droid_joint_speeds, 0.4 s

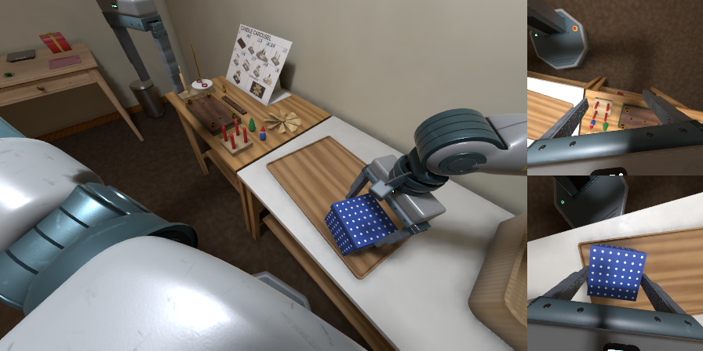R joints 107 29 -101 135 -84 78 -32, 414 -86 107, 5 0 -100, 69 73 3, 118. L joints 7 114 10 109 119 -97 22, 401 533 306, 0 0 -100, 0 100 0, 128. Torso joints 567. Base. Camera 118 40 525, 53 31 -79, 51 -86 0

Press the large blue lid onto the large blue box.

[-0.06, 0.00, -0.04, 0.01, -0.09, -0.02, 0.02, 0.12, 0.00, 0.00, 0.00, 0.00, 0.00, 0.00, 0.00, 0.00, 0.000, 0.000, 0.000, 0.000]
